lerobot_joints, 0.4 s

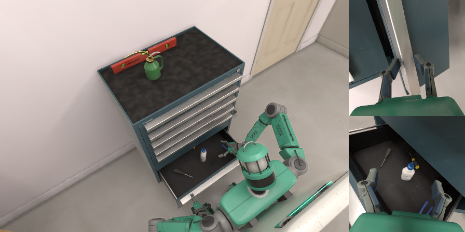R joints 102 32 25 121 -33 43 134, 464 -166 493, 60 55 -58, 68 -73 0, 112. L joints 49 45 49 124 -44 86 32, 300 215 392, 86 -19 -48, -49 1 -87, 34. Torso joints 14. Base. Camera -54 440 2039, 53 -25 -81, -53 -84 -8
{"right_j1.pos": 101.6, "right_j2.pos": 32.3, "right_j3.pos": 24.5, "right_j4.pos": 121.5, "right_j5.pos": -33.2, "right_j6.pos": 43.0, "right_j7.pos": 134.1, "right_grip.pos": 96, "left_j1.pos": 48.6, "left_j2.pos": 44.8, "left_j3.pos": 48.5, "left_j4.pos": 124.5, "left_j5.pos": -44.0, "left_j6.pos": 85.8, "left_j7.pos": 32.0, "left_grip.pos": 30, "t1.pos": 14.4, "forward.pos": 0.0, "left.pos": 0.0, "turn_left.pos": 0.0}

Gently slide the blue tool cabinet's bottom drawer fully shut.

{"right_j1.pos": 101.9, "right_j2.pos": 32.3, "right_j3.pos": 24.5, "right_j4.pos": 121.6, "right_j5.pos": -33.0, "right_j6.pos": 42.9, "right_j7.pos": 134.1, "right_grip.pos": 96, "left_j1.pos": 55.4, "left_j2.pos": 44.9, "left_j3.pos": 52.3, "left_j4.pos": 119.9, "left_j5.pos": -36.5, "left_j6.pos": 76.2, "left_j7.pos": 33.3, "left_grip.pos": 22, "t1.pos": 12.8, "forward.pos": 0.1, "left.pos": 0.0, "turn_left.pos": 0.0}
